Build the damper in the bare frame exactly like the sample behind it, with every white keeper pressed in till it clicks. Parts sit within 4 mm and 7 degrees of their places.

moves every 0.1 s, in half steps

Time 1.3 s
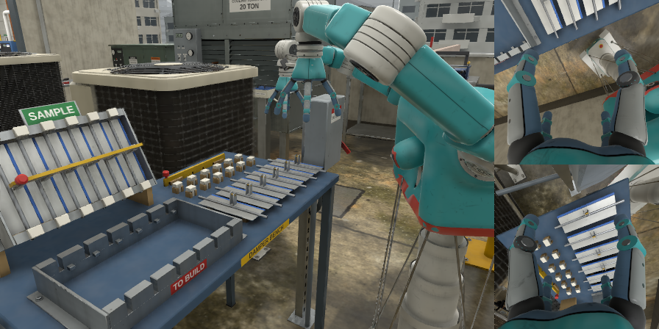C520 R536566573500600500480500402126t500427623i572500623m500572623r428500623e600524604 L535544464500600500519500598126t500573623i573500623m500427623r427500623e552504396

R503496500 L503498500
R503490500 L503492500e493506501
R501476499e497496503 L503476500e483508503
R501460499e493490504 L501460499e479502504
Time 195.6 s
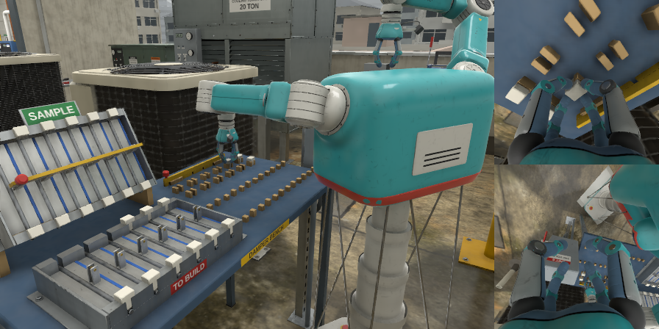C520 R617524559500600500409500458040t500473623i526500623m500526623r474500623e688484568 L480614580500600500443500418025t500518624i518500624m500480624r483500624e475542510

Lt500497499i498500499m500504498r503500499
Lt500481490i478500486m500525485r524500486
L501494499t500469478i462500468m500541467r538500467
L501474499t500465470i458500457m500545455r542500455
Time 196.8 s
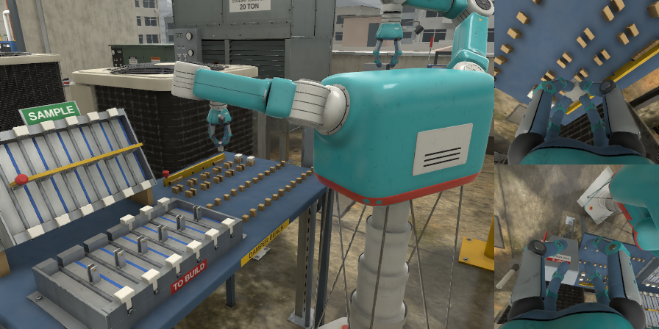C520 R617524559500600500409500458040t500473623i526500623m500526623r474500623e688484568 L474591560500600500443500418021t500515623i514500622m500481623r486500622e462527489

L473498397e470480403
L473498397e478478403
L471498395
L470498397
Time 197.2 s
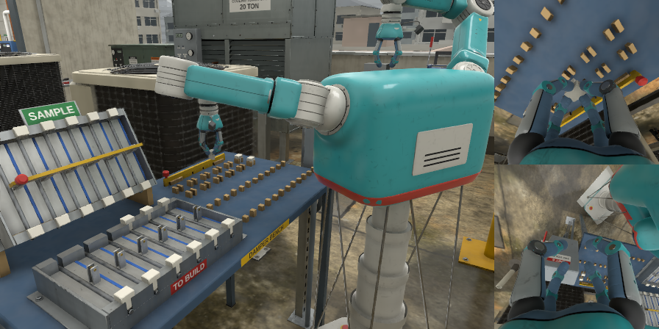C520 R617524559500600500409500458040t500473623i526500623m500526623r474500623e688484568 L468592538500600500443500418021t500515623i514500622m500481623r486500622e457523467

L471498398
L471498398
L470498397
L468498398
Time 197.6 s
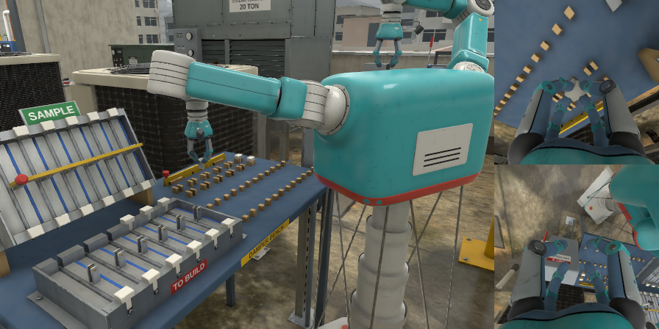C520 R617524559500600500409500458040t500473623i526500623m500526623r474500623e688484568 L460592512500600500443500418021t500515623i514500622m500481623r486500622e458519445

L464498400
L460498401
L459498403
L454496404
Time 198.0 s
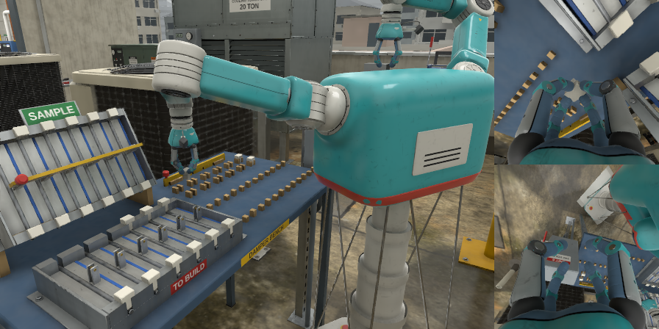C520 R617524559500600500409500458040t500473623i526500623m500526623r474500623e688484568 L452591491500600500443500418021t500515623i514500622m500481623r486500622e466515425

L452496407
L449498407
L446500407e535492453
L443498410e530498462
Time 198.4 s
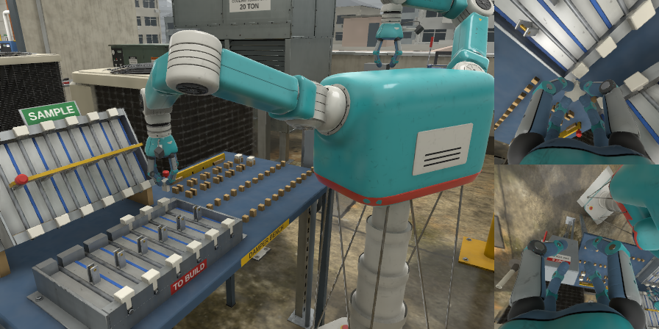C520 R617523559500600500409500458040t500473623i526500623m500526623r474500623e688484568 L440591470500600500443500418021t500515623i514500622m500481623r486500622e475511413

L440498413
L440498413i457500452m500547447
L440498413
L442498411
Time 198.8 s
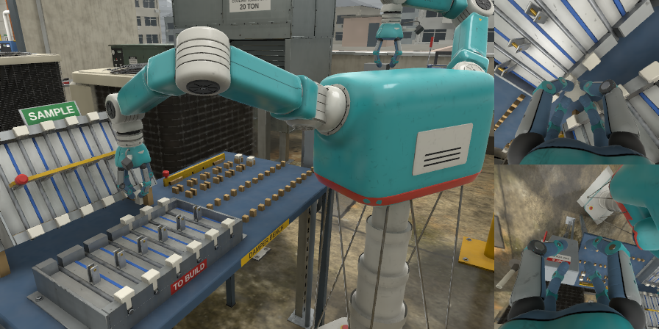C520 R617524559500600500409500458040t500473623i526500623m500526623r474500623e688484568 L427591451501600500443500418021t500515623i514500622m500481623r486500622e479511409

L442498414e504506493
L443502418e497512497
L449510427
L467522451
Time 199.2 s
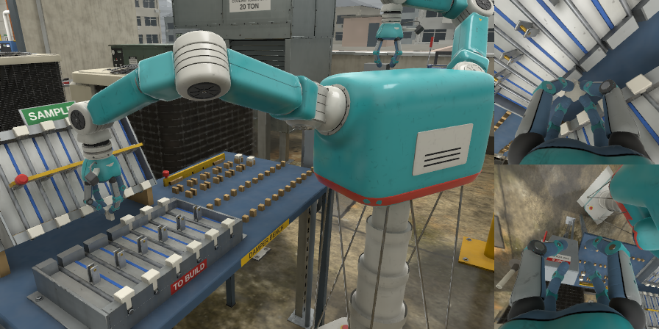C520 R617523559500600500409500458040t500473623i526500623m500526623r474500623e688484568 L417593435501600500443500418021t500515623i514500622m500481623r486500622e479512409

L486530477
L496520493
L499504499500500503500
hold
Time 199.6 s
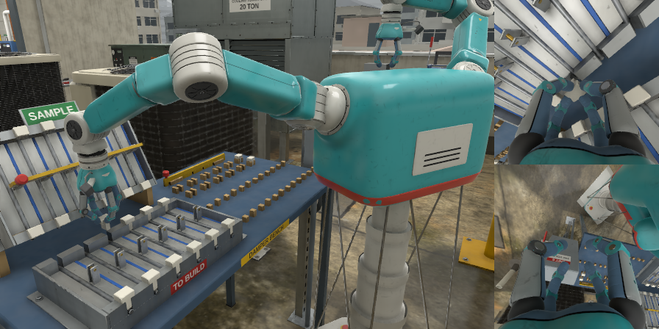C520 R617524559500600500409500458040t500473623i526500623m500526623r474500623e688484568 L415597432500600500443500418021t500515623i514500622m500481623r486500622e477513410

hold
hold
hold
L501500501
hold
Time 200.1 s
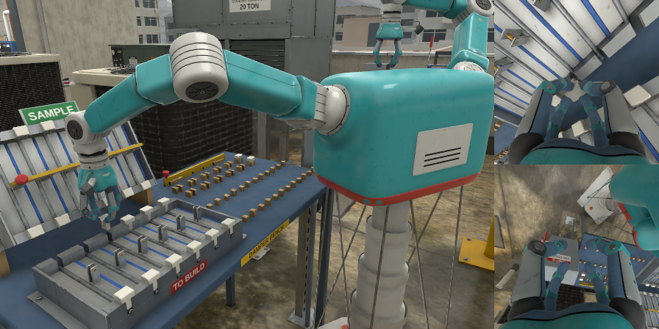C520 R617524559500600500409500458040t500473623i526500623m500526623r474500623e688484568 L415597432499600500443500418021t500515623i514500622m500481623r486500622e477513410

hold
hold
L500506500
L500514497t500464466i457499453r543499451
L500518497
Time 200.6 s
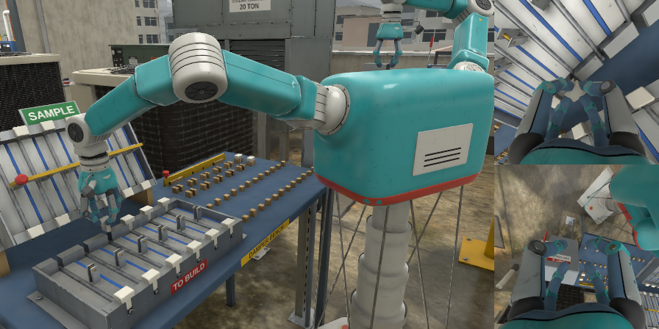C520 R617524559500600500409500458040t500473623i526500623m500526623r474500623e688484568 L415599432500600500443500418021t500515623i515500622m500481623r486500622e476513410

L500518500501500501500
L500522500
L500526500
L501528499
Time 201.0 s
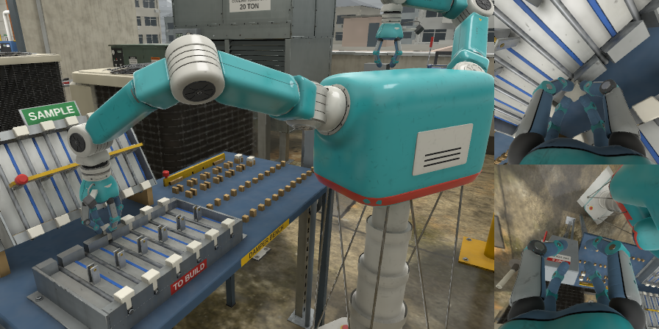C520 R617524559500600500409500458040t500473623i526500623m500526623r474500623e688484568 L415604432499600500443500418021t500515622i515500622m500482623r486500622e475514412

L500528500
L500530500t500464468i457500452m500547450r543500450
L500524500
L500510500
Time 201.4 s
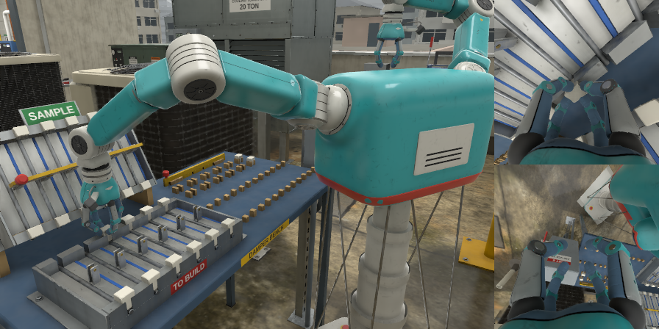C520 R618524559499600500409499458040t500473623i526500623m500526623r474500623e688484568 L415605432498600501443499418020t500516622i514500621m500482622r487500622e474514412

L500496500
L500494500
hold
hold
hold
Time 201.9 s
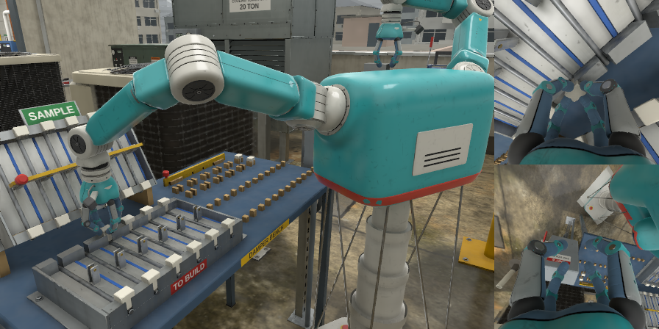C520 R617523559500600500409500458040t500473623i526500623m500526623r474500623e688484568 L415604432499600500443500418021t500516622i514500621m500482622r486500622e475514412

L500496500t500470478i462500466m500541465r538500465
L500498500t500489495i484500492m500517492r516500492
Lt500501500i500500501m500500501r499500500
L500494500t500502500i501500500m500499500r499500500
L501474501t500503499i502500499m500498499r498500499e508500489
L504454507t500503499i503500499m500497499r497500499e515498482
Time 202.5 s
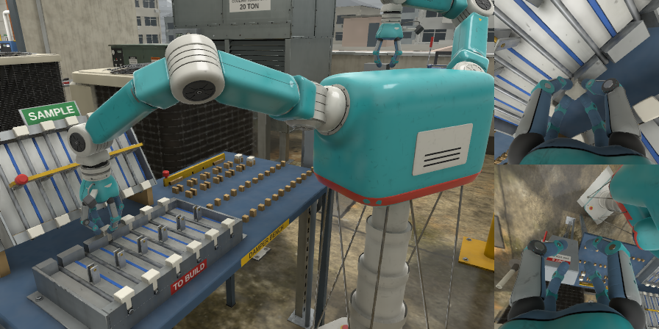C520 R617523559500600500409500458040t500473623i526500623m500526623r474500623e688484568 L415602432499600500443500418026t500519622i517500623m500479623r484500623e476514411

L524452532t500512500i513500500m500488500r485500500
L544462561t500516501i518500501m500484500r480500501
L555480578i516500501m500487500
L558492586
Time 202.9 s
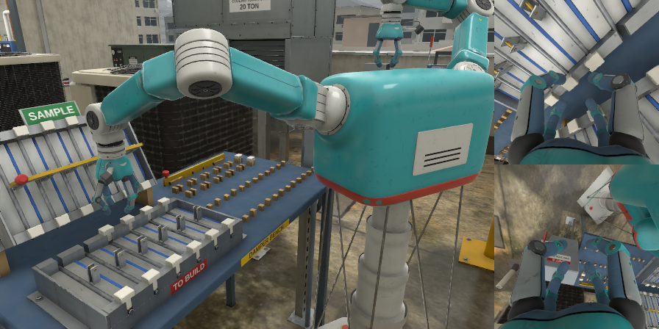C520 R617524559500600500409500458040t500473623i526500623m500526623r474500623e688484568 L423595444499600500443499418054t500534623i532500623m500466623r468500623e479511408

L561498589500500497500t500503500
L561498589e486506511
L561498589
L561498589
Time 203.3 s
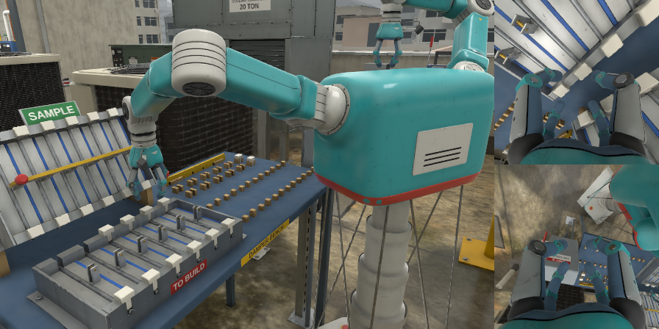C520 R617523559500600500409500458040t500473623i526500623m500526623r474500623e688484568 L436594464499600500443500418060t500536623i536500623m500463623r464500623e477511411

L561498589
L560498590
L558498589
L556498589
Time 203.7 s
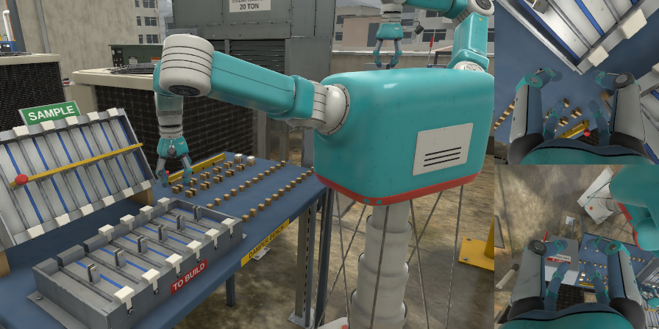C520 R617524559500600500409500458040t500473623i526500623m500526623r474500623e688484568 L449595484499600500443500418060t500537623i536500623m500463623r464500623e470513420

L556498592
L554498593
L553498592
L553498592
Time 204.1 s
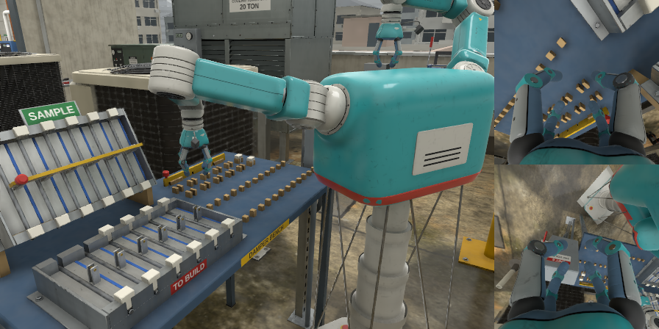C520 R617524559500600500409500458040t500473623i526500623m500526623r474500623e688484568 L459595502499600500443500418060t500537623i536500623m500463623r464500623e461518435

L551496593e475516593
L550496595
L550496595
L550498595
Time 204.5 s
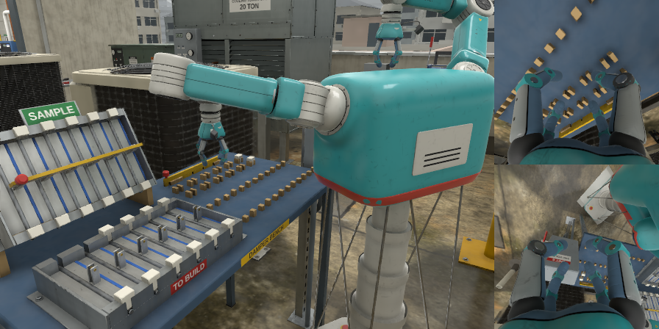C520 R617524559500600500409500458040t500473623i526500623m500526623r474500623e688484568 L472595525499600500443500418060t500537623i536500623m500463623r464500623e457522457

L547498595499500499500
L548498596
L550498595
L550496595
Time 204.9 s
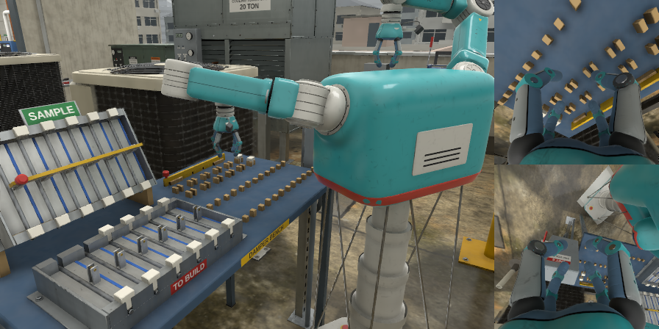C520 R617524559500600500409500458040t500473623i526500623m500526623r474500623e688484568 L482595547500600499443499418060t500537623i536500623m500463623r464500623e459526480

L548496593
L548498593
L550498595
L550498595
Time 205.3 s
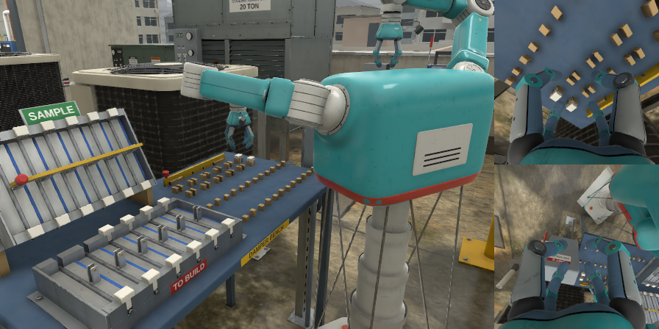C520 R617524559500600500409500458040t500473623i526500623m500526623r474500623e688484568 L493595568500600499443499418060t500537623i536500623m500463623r464500623e468529501

L548504593
L544518586
L530548558
L514572528
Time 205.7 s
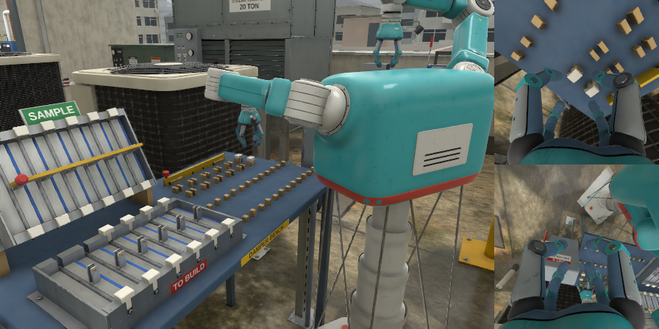C520 R618524560500600500409500458040t500473623i526500623m500526623r474500623e688484568 L502600586500600499443499418060t500537623i536500623m500463623r464500623e482535517

L503568508
L501548501
L501522499
hold
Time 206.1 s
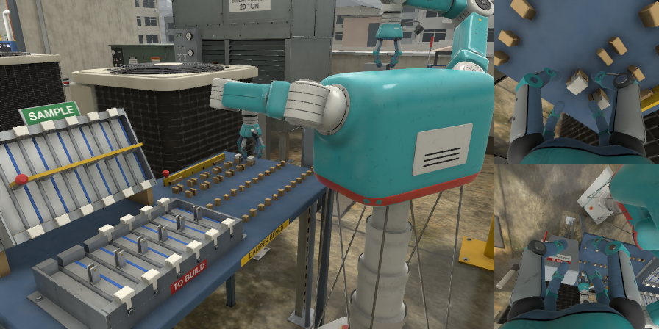C520 R617524560500600500409500458040t500473623i526500623m500526623r474500623e688484568 L502612587500600499443499418060t500537623i536500623m500463623r464500623e484541519

hold
hold
L501498499
hold
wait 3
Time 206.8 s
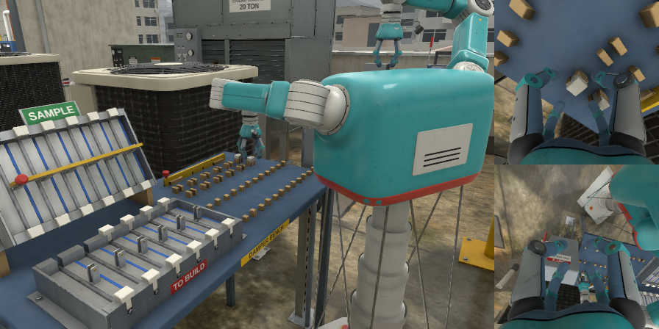C520 R617524559500600500409500458040t500473623i526500623m500526623r474500623e688484568 L502612587500600500443500418060t500537623i536500623m500463623r464500623e484541519

L500506494t500492500i492500500m500508500r508500500
L500512492t500489500i488500500m500511500r512500500
L500508494t500489500i488500500m500511500r512500500
Lt500489500i488500500m500511500r512500500
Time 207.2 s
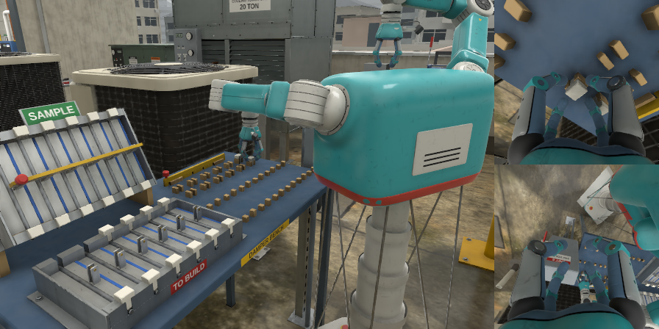C520 R617524559500600500409500458040t500473623i526500623m500526623r474500623e688484568 L502614586500600500443500418041t500527623i527500623m500472623r473500623e483542519

L501498499t500489500i488500500m500511500r512500500
Lt500489500i489500500m500512500r512500500
L500498497t500495500i494500500m500505500r506500500
Lt500499499i498500499m500502499r502500499
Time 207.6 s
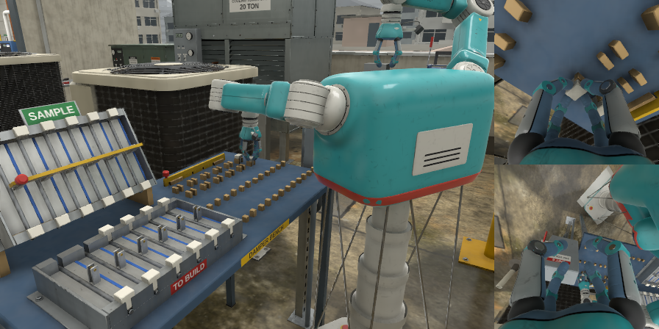C520 R617524559500600500409500458040t500473623i526500623m500526623r474500623e688484568 L502614586500600500443500418025t500518624i516500624m500480624r483500624e483542518

Lt500484490i478500486m500525485r523500486
L501494499t500470478i462500466m500541466r539500466
L501472499t500463467i456500449m500547448r544500448
L500446497i457500451m500546450r544500450
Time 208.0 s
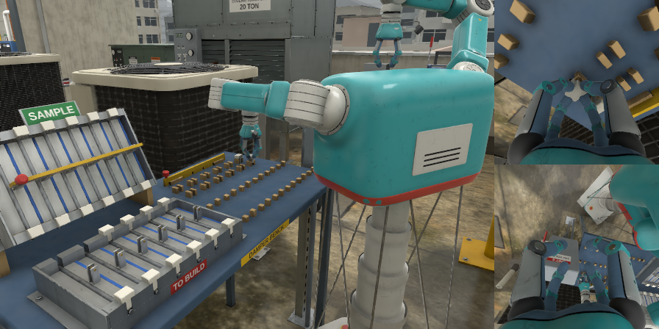C520 R617524560500600500409500458040t500473623i526500623m500526623r474500623e688484568 L502612586500600500443500418021t500516622i514500622m500482622r486500622e483541518

L497420492i457500452
L493406482t500465469e480442480
L479420456
L464446428
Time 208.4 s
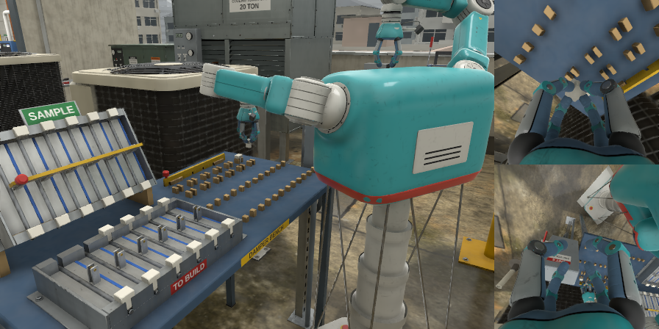C520 R618524560500600500409500458040t500473623i526500623m500526623r474500623e688483568 L499594579500600500443500418021t500516622i514500621m500482622r486500622e478530513

L453474408
L450488403
L452496401
L453498403
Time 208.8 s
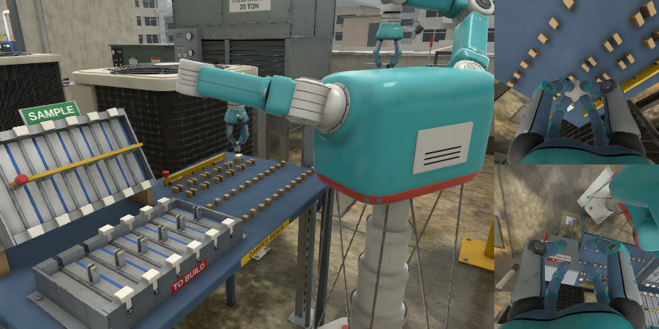C520 R617524559500600500409500458040t500473623i526500623m500526623r474500623e688484568 L488592558500600500443500418021t500516622i514500621m500482622r486500622e464526494

L452498401
L452498401
L452496401
L453498403
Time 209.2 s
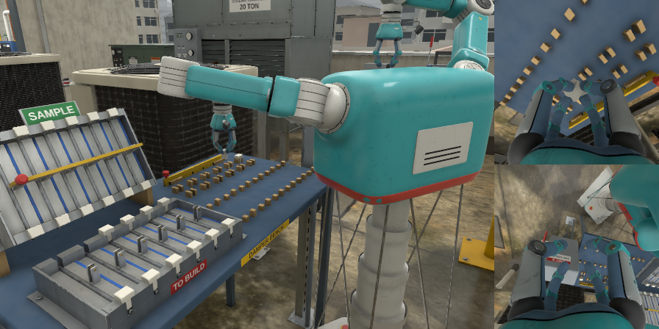C520 R617524559500600500409500458040t500473623i526500623m500526623r474500623e688484568 L478592537500600500443500418021t500516622i514500621m500482622r486500622e457523471

L452498404
L450498403
L452498401
L450498403
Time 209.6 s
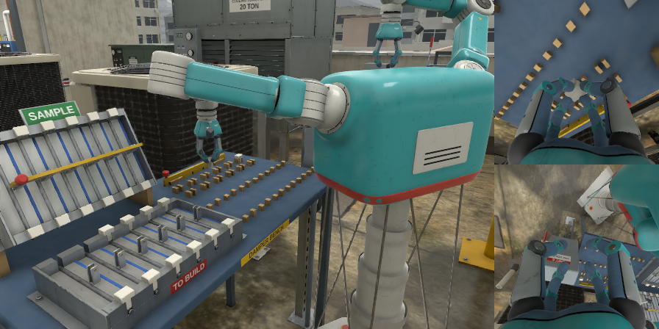C520 R617524559500600500409500458040t500473623i526500623m500526623r474500623e688484568 L467592515500600500443500418021t500516622i514500621m500482622r486500622e457520448

L449498404
L449498404i457500453m500546449
L447498405
L446498407e541486422
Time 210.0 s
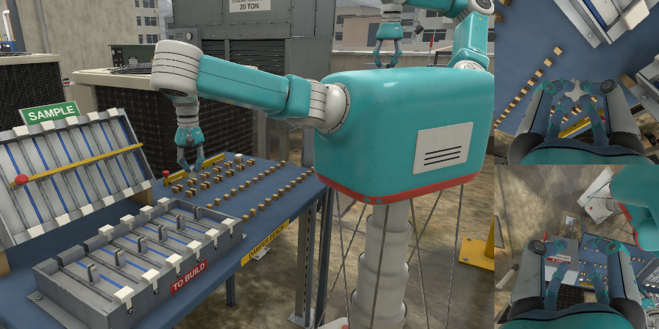C520 R617524559500600500409500458040t500473623i526500623m500526623r474500623e688483568 L455592494500600500443500418021t500516622i514500621m500482622r486500622e464515429

L443496407e542490429
L443496407e541490439
L442498408
L442498408
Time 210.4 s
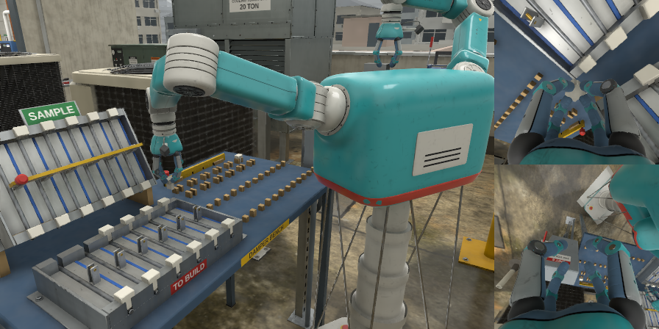C520 R617523559500600500409500458040t500473623i526500623m500526623r474500623e688484568 L443592474500600500443500418021t500516622i514500621m500482622r486500622e473512415

L440498410
L439498411
L439498411e520500477
L440498410e514504480
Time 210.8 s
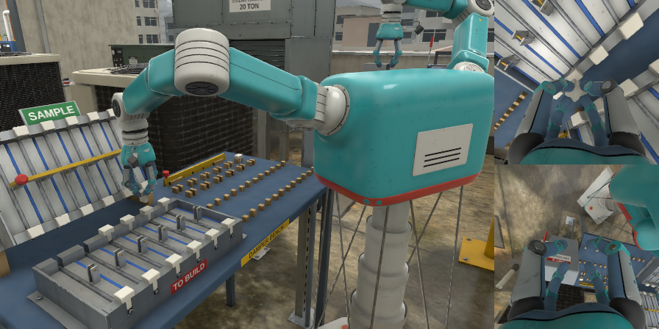C520 R617524559500600500409500458040t500473623i526500623m500526623r474500623e688484568 L429592454501600500443500418021t500516622i514500621m500482622r486500622e479511409

L439498408
L437498410
L439498411500500503500i457500454
L440500413
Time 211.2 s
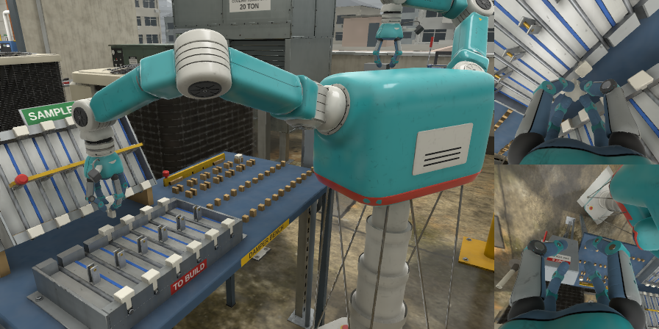C520 R617524559500600500409500458040t500473623i526500623m500526623r474500623e688484568 L416591434500600500443500418021t500516622i514500621m500482622r486500622e479512408

L442504414
L447510422e476520518
L464520451
L483528477
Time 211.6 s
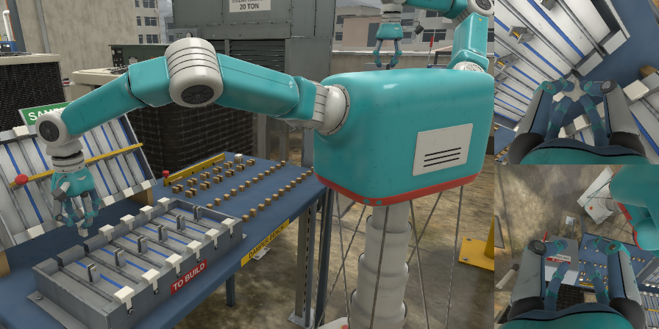C520 R617524559500600500409500458040t500473623i526500623m500526623r474500623e688484568 L407595420500600500443500418021t500516622i514500621m500482622r486500622e474515412

L494520492
hold
L501498499
hold
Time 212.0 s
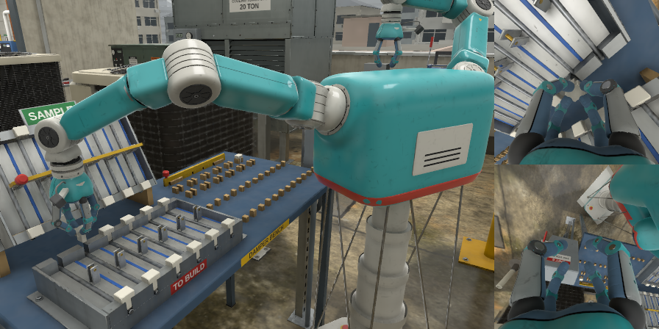C520 R617523559500600500409500458040t500473623i526500623m500526623r474500623e688484568 L406597420500600500443500418021t500516622i514500621m500482622r486500622e473516413

hold
L501506499501500501500
L503512497
L504516499
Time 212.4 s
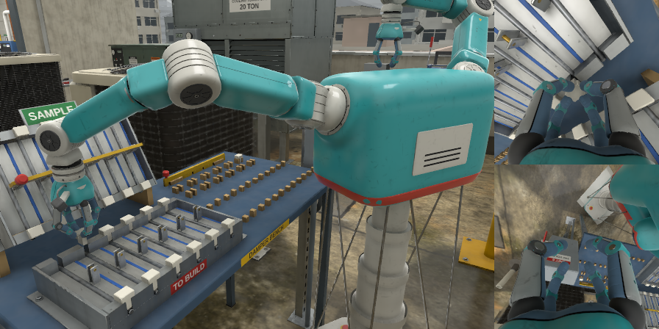C520 R617524559500600500409500458040t500473623i526500623m500526623r474500623e688484568 L407599419499600500443500418021t500516622i514500621m500482622r486500622e473516413

L501518499
L500522500
L499526501i458499455m500546448r543499451
L500528500
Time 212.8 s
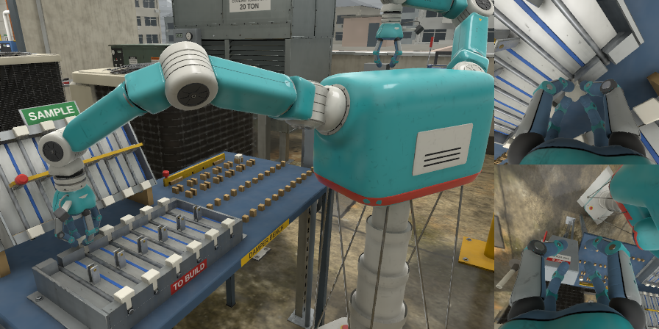C520 R617524559500600500409500458040t500473623i526500623m500526623r474500623e688484568 L407604419499600500443500418021t500516622i514500621m500482622r486500622e471517415

L501528499
L501530499500500500500i457500452m500546452r543500451
L501524499
L501510499e496492510
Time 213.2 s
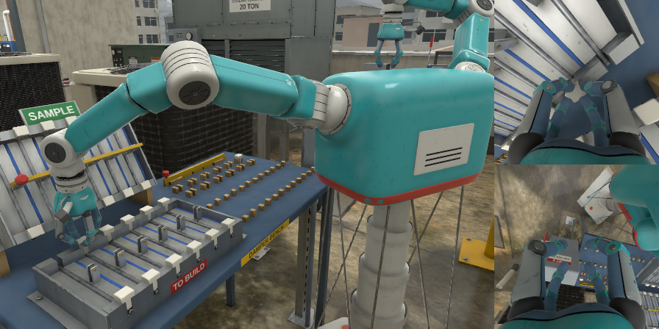C520 R618524560499600500409499458040t500473623i526500623m500526623r474500623e688484568 L407604419497600501443499418020t500515621i514500621m500482622r486500621e471517416

L501496499e500488506
L501494499e503496497
hold
hold
